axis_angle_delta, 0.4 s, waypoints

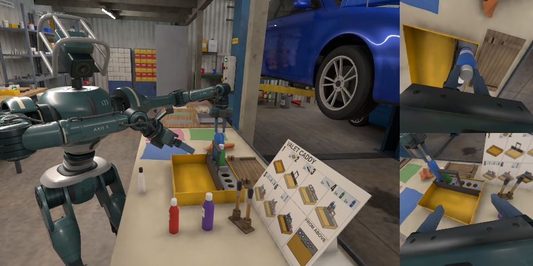R 470 149 270, 18 79 -58, 98 -22 0, 110. L 364 546 216, 0 -1 -100, 66 76 -1, 29. Base. Camera 1032 -444 588, -60 74 -31, 77 64 4

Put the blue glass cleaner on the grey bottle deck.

right position: 0.0 0.0 0.0
left position: 0.0 -0.1 -1.0; gripper: 2.1
base: 0.0 0.0 0.0
